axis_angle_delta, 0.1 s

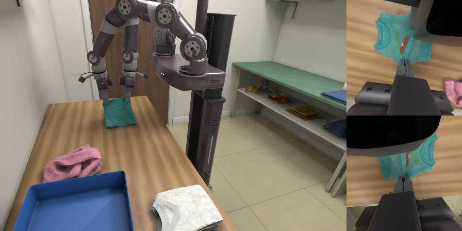R 310 -43 892, 12 1 -99, 2 -100 -1, 6. L 417 -50 890, -11 0 -99, -1 100 0, 4. Base. Camera 464 991 1326, -34 -82 -45, -93 35 5

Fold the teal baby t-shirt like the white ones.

right position: 0.0 0.0 1.4; rotation: -0.57 0.77 -0.29 0.2; gripper: 0.7
left position: 0.0 0.0 1.5; rotation: 0.10 0.98 -0.15 0.1; gripper: 0.1
base: 0.0 0.0 0.0
